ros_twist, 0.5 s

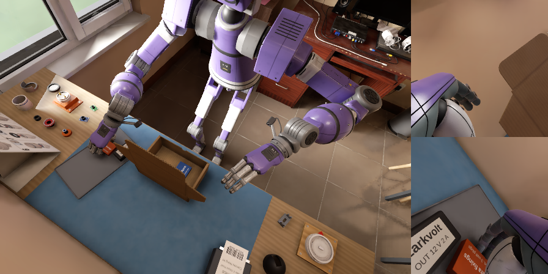R 573 -257 21, 3 -30 -95, 100 -2 4, 46, tips 15 14 124, 21 75 125, 4 76 125, -12 71 122. L 499 257 242, 54 -24 -81, -73 34 -59, 90, tips 15 6 124, 21 -99 125, 4 -99 125, -12 -100 122. Base. Camera 732 231 786, -48 -18 -86, -50 86 9

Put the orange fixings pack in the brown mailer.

right_twist: {linear: {x: -0.004, y: 0.004, z: 0.050}, angular: {x: 0.00, y: 0.00, z: 0.01}}
right_gripper: {position: 0.030}
right_thumb: {thumb_x: -0.001, thumb_y: 0.007, thumb_z: -0.001}
right_index: {index_x: 0.001, index_y: -0.007, index_z: -0.001}
right_middle: {middle_x: 0.000, middle_y: -0.007, middle_z: -0.001}
right_ring: {ring_x: 0.000, ring_y: -0.007, ring_z: 0.000}
left_twist: {linear: {x: 0.000, y: 0.000, z: 0.000}, angular: {x: 0.00, y: 0.00, z: 0.00}}
left_gripper: {position: 0.090}
left_thumb: {thumb_x: 0.000, thumb_y: 0.000, thumb_z: 0.000}
left_index: {index_x: 0.000, index_y: 0.000, index_z: 0.000}
left_middle: {middle_x: 0.000, middle_y: 0.000, middle_z: 0.000}
left_ring: {ring_x: 0.000, ring_y: 0.000, ring_z: 0.000}
cmd_vel: {linear: {x: 0.000, y: 0.000}, angular: {z: 0.000}}
